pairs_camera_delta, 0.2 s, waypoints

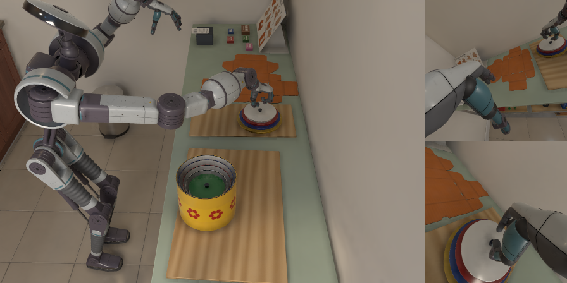R 251 -185 2128, 2 75 66, 90 -30 31, 12, tips 24 35 133, 26 81 135, 9 54 93. L -248 -595 2204, 2 75 66, -95 23 -23, 119, tips 21 14 152, 30 -130 154, 6 -130 154. Base. Camera 1373, -2 -75 -66

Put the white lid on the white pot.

R: position x=+1 y=+2 z=+3 rotation rx=+0.1 ry=+0.3 rz=-0.2 grip=-1 thumb thumb_x=+0 thumb_y=-1 thumb_z=+0 index index_x=+0 index_y=+0 index_z=+0 middle middle_x=+0 middle_y=+0 middle_z=-1 | L: position x=+0 y=+1 z=+0 rotation rx=-0.1 ry=+0.6 rz=+0.2 | base forward=+0 left=+0 turn_left=+0.0
